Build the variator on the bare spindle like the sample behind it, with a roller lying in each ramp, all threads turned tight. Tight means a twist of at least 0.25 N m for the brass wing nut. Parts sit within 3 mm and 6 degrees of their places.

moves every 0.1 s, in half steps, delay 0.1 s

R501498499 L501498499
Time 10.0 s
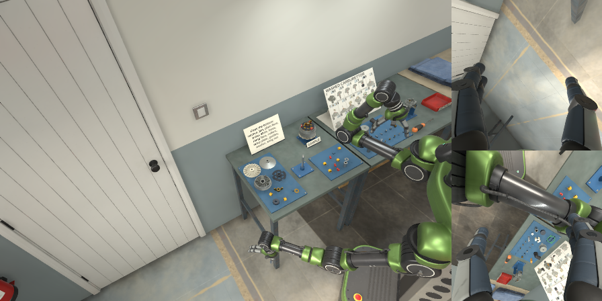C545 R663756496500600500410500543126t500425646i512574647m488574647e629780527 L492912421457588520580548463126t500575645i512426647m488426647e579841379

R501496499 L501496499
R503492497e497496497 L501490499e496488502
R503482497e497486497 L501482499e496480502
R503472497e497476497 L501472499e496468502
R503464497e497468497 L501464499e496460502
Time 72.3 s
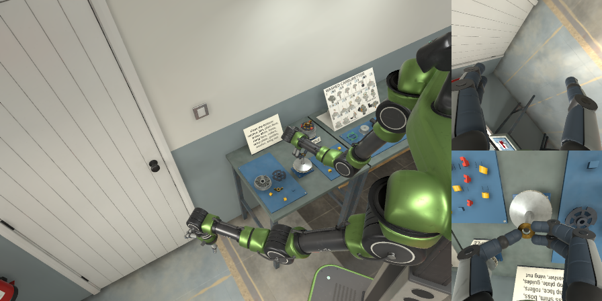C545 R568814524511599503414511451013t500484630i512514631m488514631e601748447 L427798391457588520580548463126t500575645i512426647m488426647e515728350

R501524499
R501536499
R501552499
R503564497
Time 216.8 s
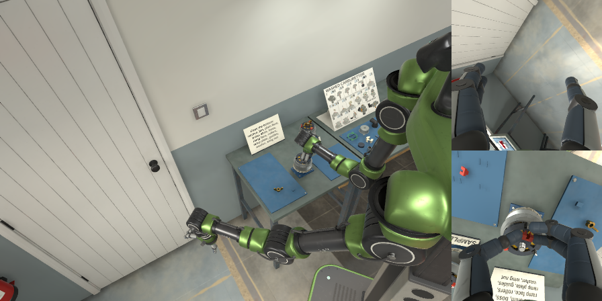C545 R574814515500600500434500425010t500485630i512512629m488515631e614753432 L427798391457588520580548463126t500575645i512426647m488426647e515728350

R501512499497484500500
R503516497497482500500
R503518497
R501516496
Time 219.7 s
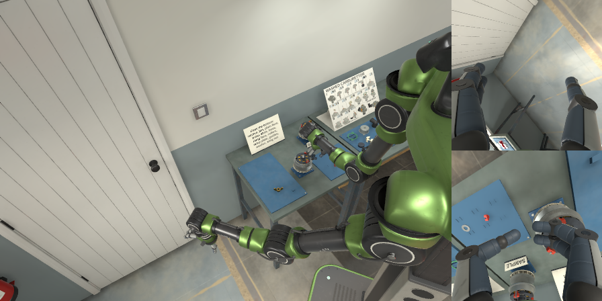C545 R591816519498600500400498507018t500482630i512516630m488517631e612751442 L427798391457588520580548463126t500575645i512426647m488426647e515728350

R568544550513624509500
R568546550516624512500
R572548540512626511500
R574546526505626510500
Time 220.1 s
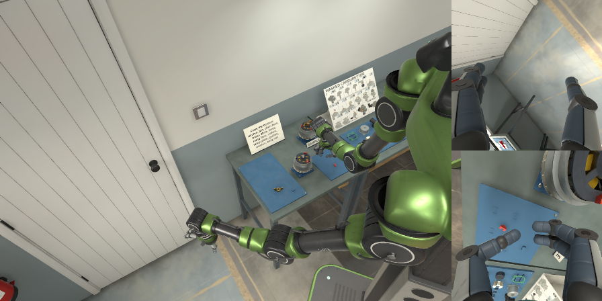C545 R603824528495599511434489574018t500482630i512516630m488517631e614748452 L427798391457588520580548463126t500575645i512426647m488426647e515728350

R573544506496622507500
R569540489488614505500
R558534477482594502500
R545528471480574501500
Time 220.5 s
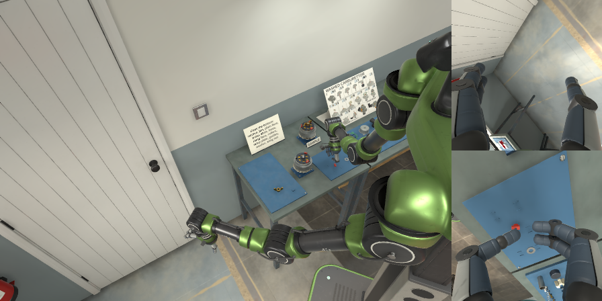C545 R615832527499600507499493600018t500482630i512516630m488517630e619746459 L427798391457588520580548463126t500575645i512426647m488426647e515728350

R530522476486548501500
R517518481490528499500
R508510488494512500500
hold
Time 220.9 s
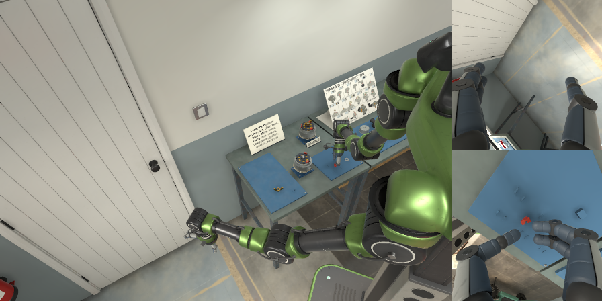C545 R619836524500600500522500598018t500482630i512516630m488517631e622745462 L427798391457588520580548463126t500575645i512426647m488426647e515728350

hold
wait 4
R503510497503504500500t500498499i500503500m500502500
R503522497503506500500
R503532497501506499500t500498500
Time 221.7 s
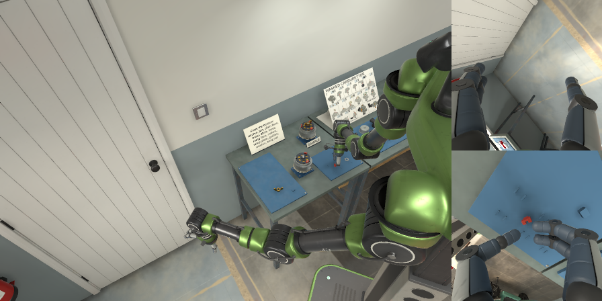C545 R619837524500600500523500597019t500481630i512517630m488518630e622744463 L427798391457588520580548463126t500575645i512426647m488426647e515728350

R501534499501504499500
R501530499
R501524499
R501514496
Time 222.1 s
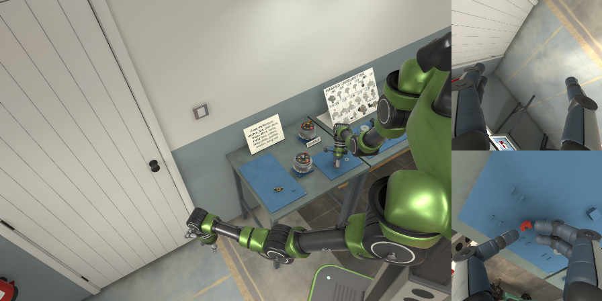C545 R619843524501600500526500597022t500480630i512519630m488519631e622742467 L427798391457588520580548463126t500575645i512426647m488426647e515728350

hold
hold
hold
hold
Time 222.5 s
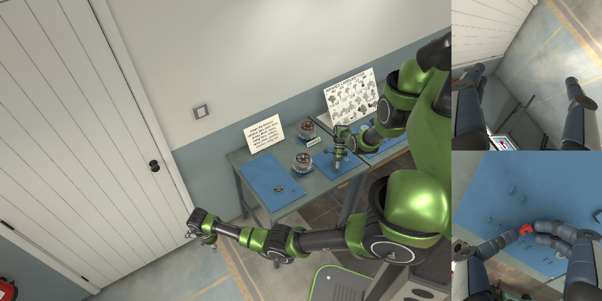C545 R619845524500600500526499597022t500480630i512519630m488519631e622742468 L427798391457588520580548463126t500575645i512426647m488426647e515728350

R501498499t500505500i500495500m500495500
hold
Rt500505500m500495500
Rt500501500i500499500m500499500
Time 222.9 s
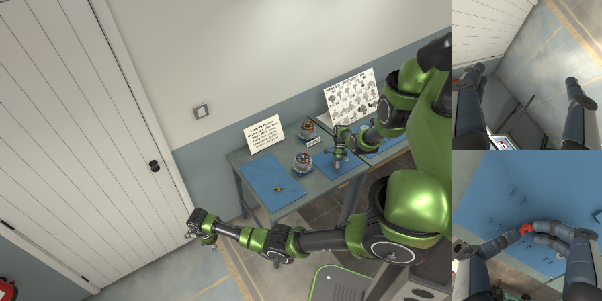C545 R619845524500600500526499597014t500484630i512515631m488515631e622742468 L427798391457588520580548463126t500575645i512426647m488426647e515728350

Rt500503498i500499499m500499499
Rt500504497i500497498m500498498
Rt500505497i500496498m500497498
hold
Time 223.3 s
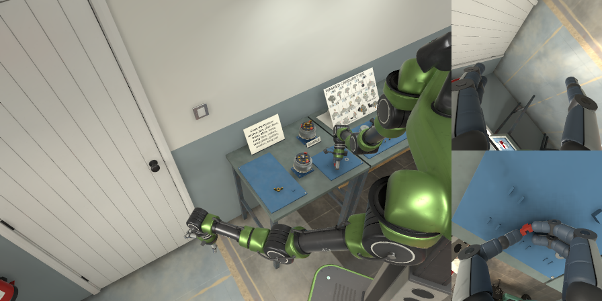C545 R619845524500600500526499597011t500486628i512515630m488513629e622742468 L427798391457588520580548463126t500575645i512426647m488426647e515728350

R500492497i500495498
R500482497m500498500
R499468499
R497454500501496501500
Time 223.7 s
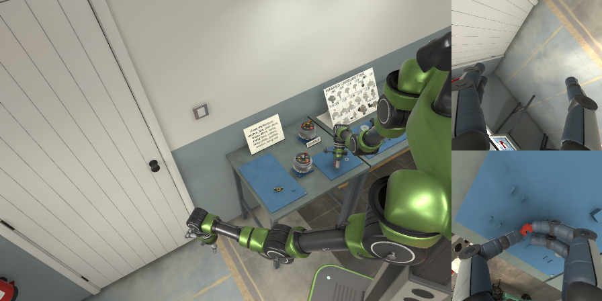C545 R619842524501600500526500597009t500487628i512515630m488511629e622743465 L427798392457588520580548463126t500575645i512426647m488426647e515728350

R488444511507484501500
R475436526517466499500
R454434539522440496500
R433434548525416496500
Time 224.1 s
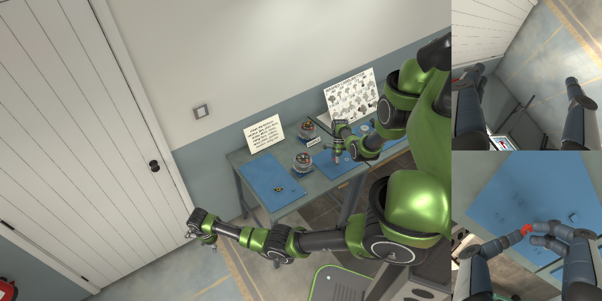C545 R615832528500600509507491599009t500487628i512515630m488510629e619746459 L427798391457588520580548463126t500575645i512426647m488426647e515728350

R420436541522396493500
R414440528515386492500
R412444505505382488500
R414448485495380485500
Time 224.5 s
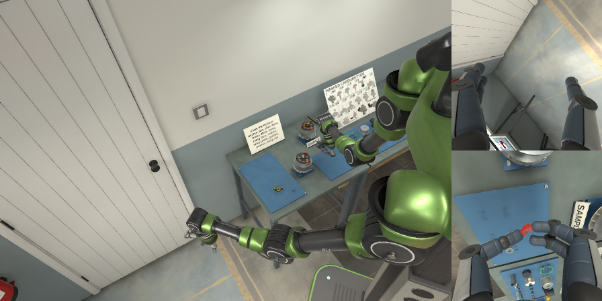C545 R600821534495598517443483580009t500487628i512515630m488510629e613747456 L427798392457588520580548463126t500575645i512426647m488426647e515728350

R417450466486380482500
R422452452482384481500
R426458450481388483500
R427466462485390487500
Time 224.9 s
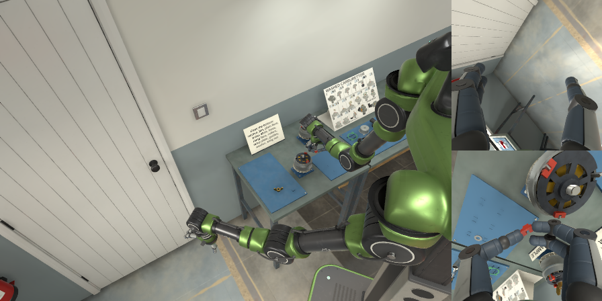C545 R585813527498600505402497522009t500487628i512515630m488510629e607748451 L427798391457588520580548463126t500575645i512426647m488426647e515728350

R425476479491388492500
R419482492497382497500t500503499i500494497
R416488498499382499500
R421496499500386500500
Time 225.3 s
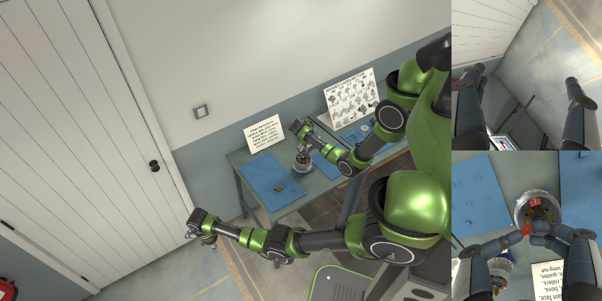C545 R571809525500600500412500452009t500486628i512515630m488510629e605749445 L427798391457588520580548463126t500575645i512426647m488426647e515728350

R429504501500398500500
R443512500501416501500
R459518498501440501500
R477520498501464501500
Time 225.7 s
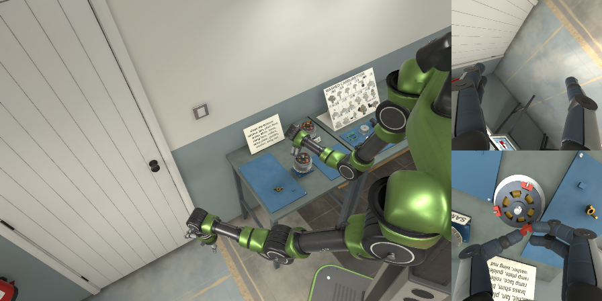C545 R559811525501600500451501413009t500486628i512515630m488510629e605750442 L427798391457588520580548463126t500575645i512426647m488426647e515728350

R489516498500482503500
R496510499
hold
R501500499500500500500
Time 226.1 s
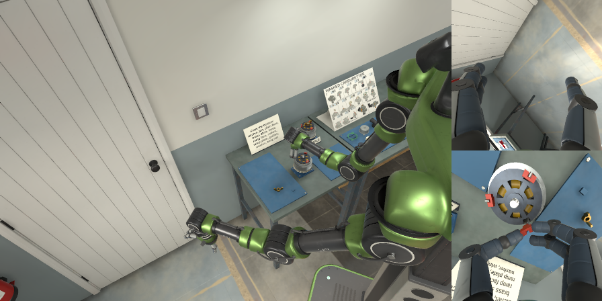C545 R558814525500600500458500409009t500486628i512515630m488510629e605750442 L427798391457588520580548463126t500575645i512426647m488426647e515728350

hold
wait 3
R503504500497506500500
R506510500492510500500
R506516500
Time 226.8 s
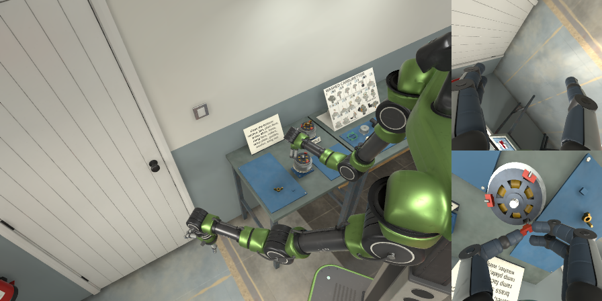C545 R558814525500600499456499410009t500486628i512515630m488510629e604750443 L427798391457588520580548463126t500575645i512426647m488426647e515728350

R504518498494506500500
R500516500
R499512499t500503499
R499510499
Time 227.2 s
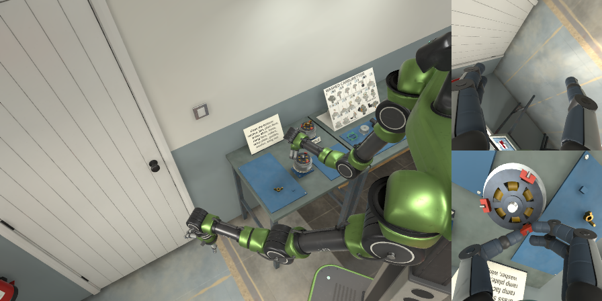C545 R558817526500600496453496412009t500486628i512515630m488510629e603749445 L427798391457588520580548463126t500575645i512426647m488426647e515728350

R500510497
Rt500503499
hold
hold
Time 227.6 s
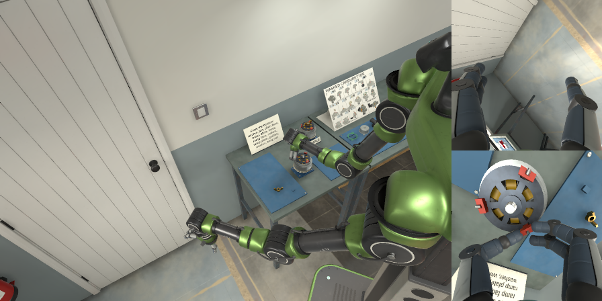C545 R558819526500600496453496412009t500486629i512515630m488510629e603749445 L427798391457588520580548463126t500575645i512426647m488426647e515728350

Rt500502499i500496498
Rt500501500i500498500
Rt500499500i500501500m500501500
Rt500498500i500502500m500502500
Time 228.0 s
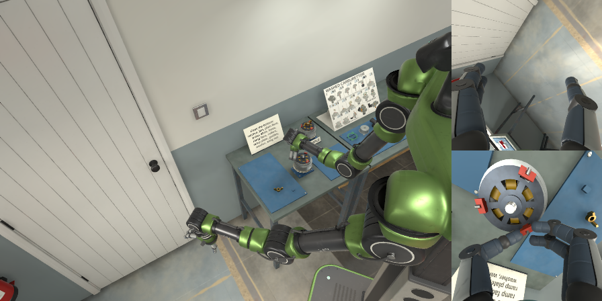C545 R558819526500600496453496412010t500486629i512515630m488510629e603749445 L427798391457588520580548463126t500575645i512426647m488426647e515728350

Rt500497499i500502499m500503500
hold
R501496499t500499500i500501500
R501480499t500499501i500500501m500503501
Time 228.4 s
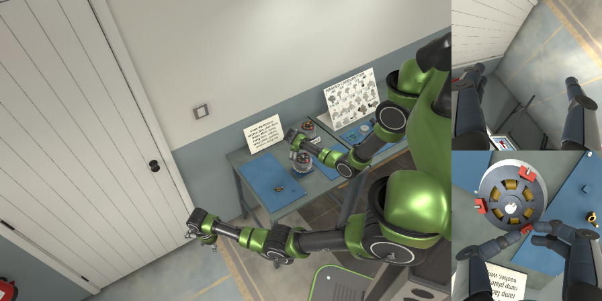C545 R558819526500600496453496412015t500483629i512517630m488513629e603749445 L427798391457588520580548463126t500575645i512426647m488426647e515728350

R504464498m500503501
R518450500
R538448502500502500500m500502501
R573458506503506500500
